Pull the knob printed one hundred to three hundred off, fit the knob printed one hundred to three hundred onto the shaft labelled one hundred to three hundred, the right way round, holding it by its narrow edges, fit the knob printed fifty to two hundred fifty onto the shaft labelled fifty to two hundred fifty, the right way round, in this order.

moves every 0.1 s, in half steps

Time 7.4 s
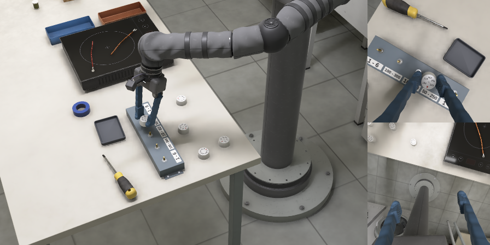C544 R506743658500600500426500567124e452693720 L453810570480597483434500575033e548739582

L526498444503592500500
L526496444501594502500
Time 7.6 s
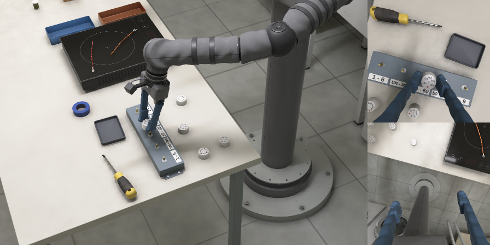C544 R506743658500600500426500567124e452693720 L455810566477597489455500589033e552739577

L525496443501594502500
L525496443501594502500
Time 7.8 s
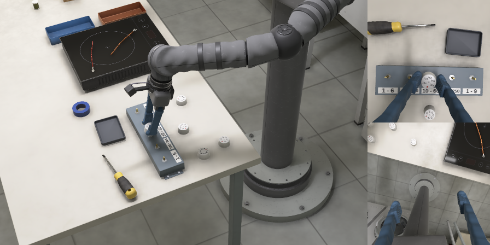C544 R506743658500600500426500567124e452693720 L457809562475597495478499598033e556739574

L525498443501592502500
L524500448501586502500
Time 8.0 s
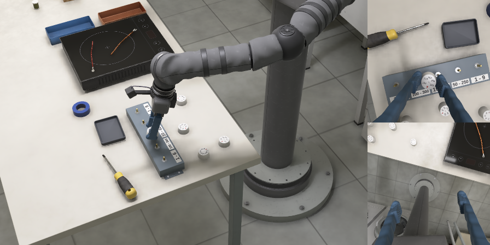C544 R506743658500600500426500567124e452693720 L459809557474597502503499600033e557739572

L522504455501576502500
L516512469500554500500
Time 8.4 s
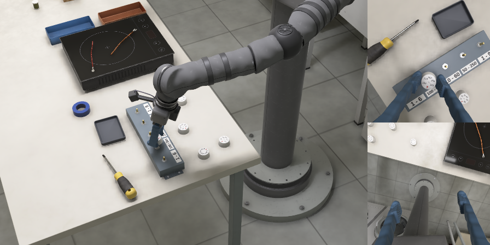C544 R506743658500600500426500567124e452693720 L462811552475596510531498595033e556739574

hold
hold
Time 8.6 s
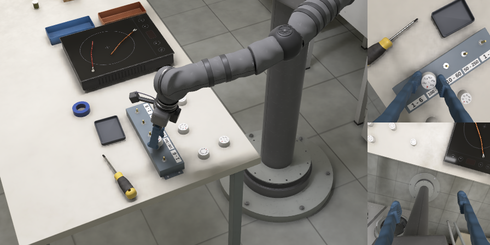C544 R506743658500600500426500567124e452693720 L462812552475596509532499595033e556740574

L500502500
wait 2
L500504500
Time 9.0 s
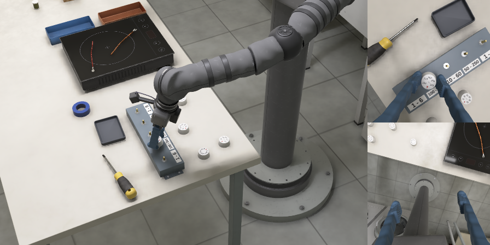C544 R506743658500600500426500567124e452693720 L462812552475596509532499595033e556740574

L500510500
L500514500
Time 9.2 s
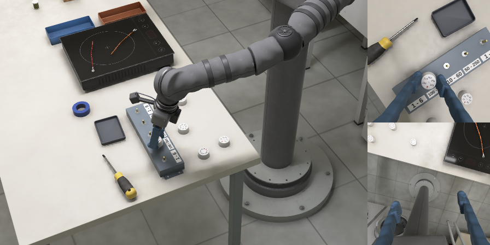C544 R506743658500600500426500567124e452693720 L462813552475596509532499595033e556741574

L500516500
L500514500500496500500
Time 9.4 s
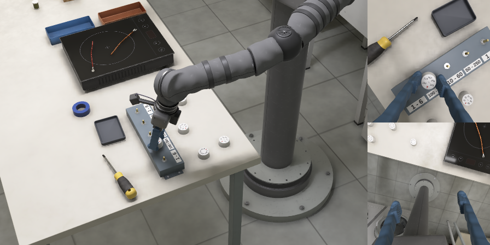C544 R506743658500600500426500567124e452693720 L462814552475596509532499595033e556741574

L500512500500494500500
L500510500500500500500
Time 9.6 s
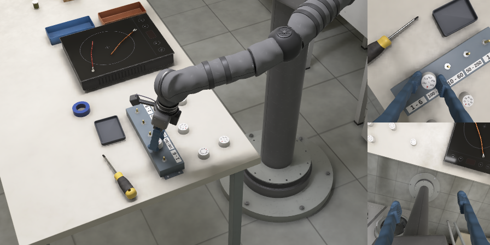C544 R506743658500600500426500567124e452693720 L462815552475596509530499595033e556742574

L500510500500508500500
L500508500500510500500
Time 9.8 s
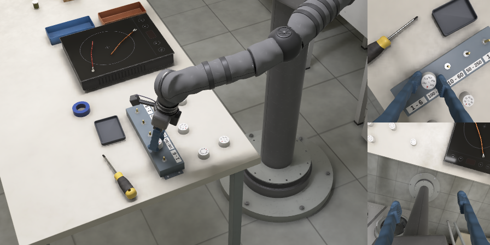C544 R506743658500600500426500567124e452693720 L462815552475596510533499595033e556742574

hold
hold
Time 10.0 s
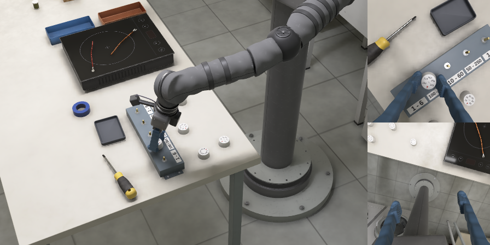C544 R506743658500600500426500567124e452693720 L462815552475596510534499594033e555742575

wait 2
L500514500500498500500
L500522500500496500500
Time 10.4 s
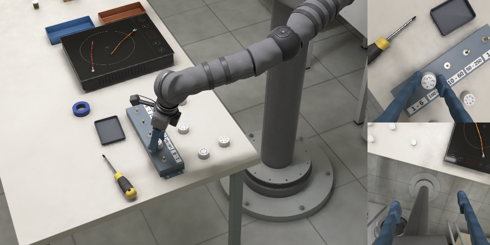C544 R506743658500600500426500567124e452693720 L462815552475596510534499594033e555742575

L500530500
L500532500
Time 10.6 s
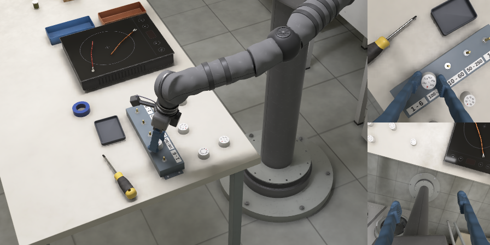C544 R506743658500600500426500567124e452693720 L462816552475596510533499594033e555742575

L500532500
L500524500
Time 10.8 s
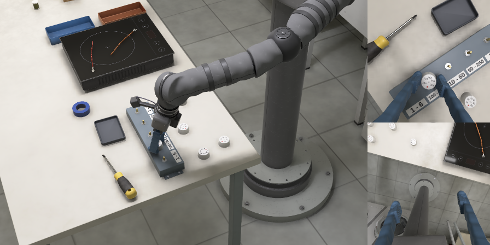C544 R506743658500600500426500567124e452693720 L462817552475596510533499594033e555743575

L500516500
L500508500
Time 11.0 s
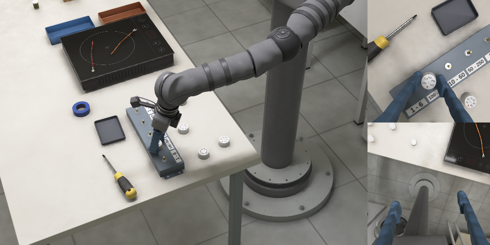C544 R506743658500600500426500567124e452693720 L462817552475596510533499594033e555743575

L500504500
L500500500
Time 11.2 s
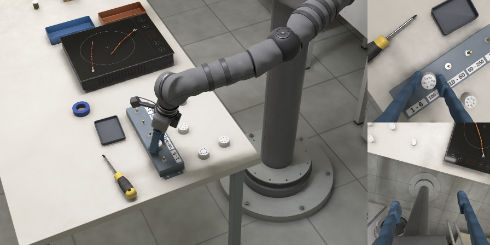C544 R506743658500600500426500567124e452693720 L462817552475596510533499594033e555743575

L500498500
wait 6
L500496500
L500496500500498500500
hold
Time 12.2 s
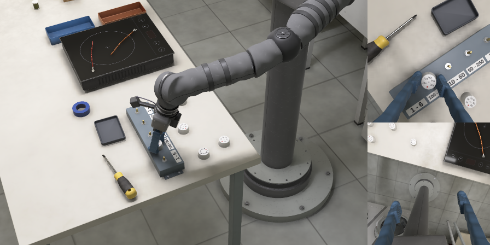C544 R506743658500600500426500567124e452693720 L462817552475596510533499594033e555743575

hold
hold
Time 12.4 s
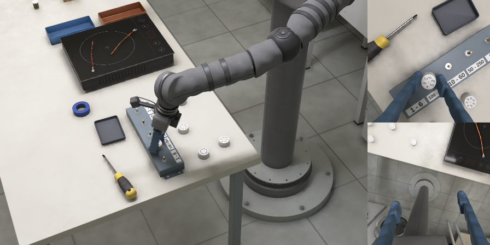C544 R506743658500600500426500567124e452693720 L462817552475596509532499595033e556743575

hold
L500496500500500500519
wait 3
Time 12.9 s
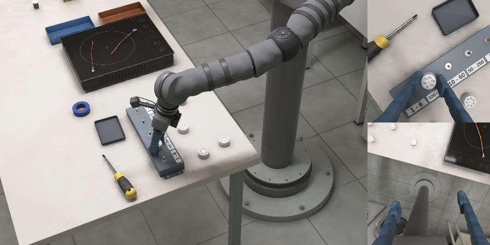C544 R506743658500600500426500567124e452693720 L462817552475596509532499595036e556743575

hold
hold
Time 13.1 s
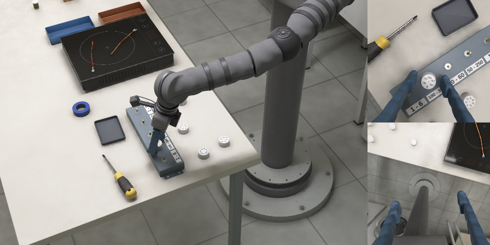C544 R506743658500600500426500567124e452693720 L461816552475596509532499595052e556742575

L500496500
L500486500
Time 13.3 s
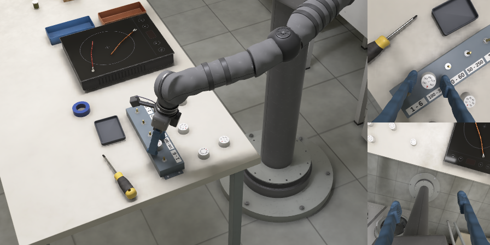C544 R506743658500600500426500567124e452693720 L462816552475596509532499595052e556742575

L506466500500498497500
L518444503499494496500
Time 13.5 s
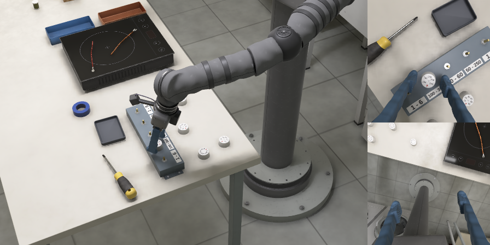C544 R506743658500600500426500567124e452693720 L462813552476597509532499595052e556741574

L546442506497486487500
L583458512494474477500
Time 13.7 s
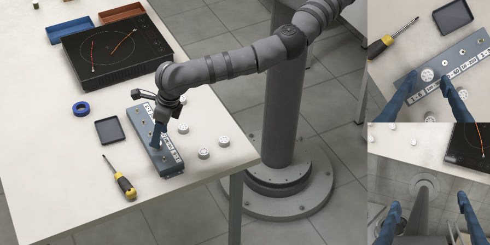C544 R506743658500600500426500567124e452693720 L465808553478597507528499596052e558738572

L615478519493464467500e568468448
L636494522493458461500
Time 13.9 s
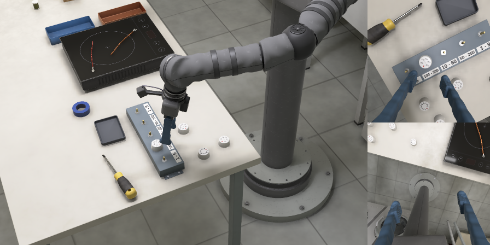C544 R506743658500600500426500567124e452693720 L474807554486599503519500598052e564735567

L643500524495454460500
L646500524498454457500
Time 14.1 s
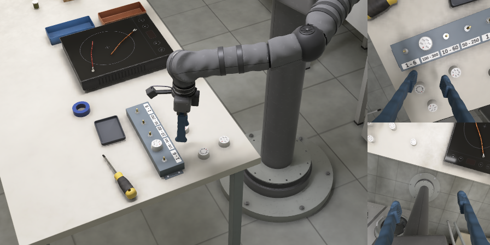C544 R506743658500600500426500567124e452693720 L485807556495600500506500600052e569733564

L646500524501454457500
L647500526502454456500
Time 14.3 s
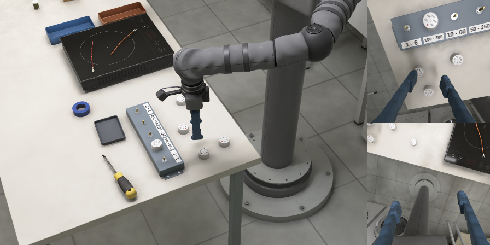C544 R506743658500600500426500567124e452693720 L496807558506600500494500600052e574731561

L636510525505456459500
L616528523506462464500
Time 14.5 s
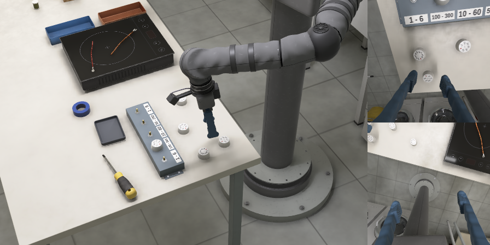C544 R506743658500600500426500567124e452693720 L507807559516599503482500598052e578730559

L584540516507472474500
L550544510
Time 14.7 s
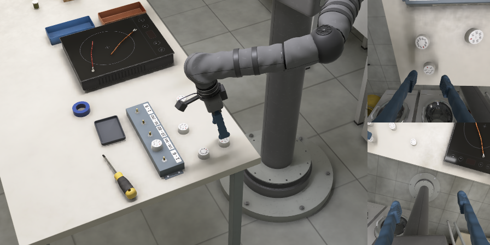C544 R506743658500600500426500567124e452693720 L513811561523597506475500597052e580731558

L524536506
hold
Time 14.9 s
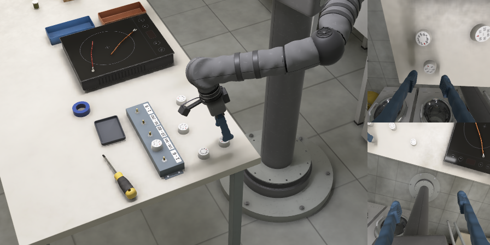C544 R506743658500600500426500567124e452693720 L515814561524597507473500596052e581732558

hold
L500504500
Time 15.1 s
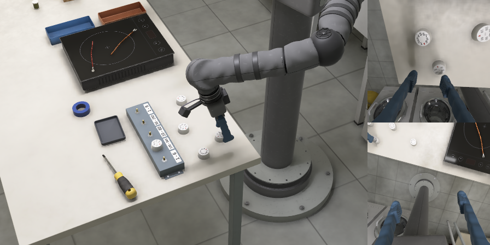C544 R506743658500600500426500567124e452693720 L515814561525597507473500596052e581733558

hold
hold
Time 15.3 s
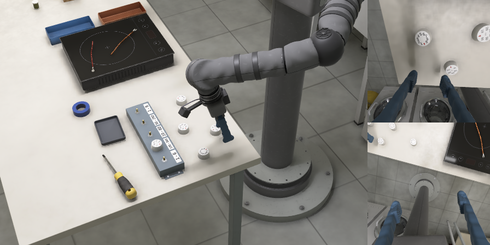C544 R506743658500600500426500567124e452693720 L515814561525597507473500596052e580733558

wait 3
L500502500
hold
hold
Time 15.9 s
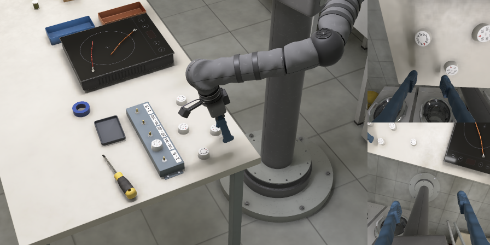C544 R506743658500600500426500567124e452693720 L515815561525597507473500596052e580733558

L493500511
L489500525
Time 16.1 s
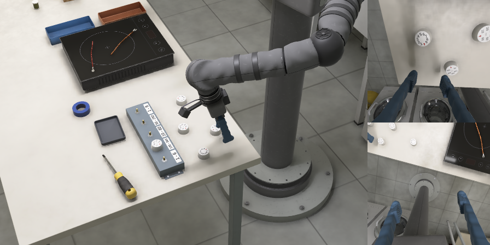C544 R506743658500600500426500567124e452693720 L515815561525597507473500596052e580733558

L479500546
L470502561
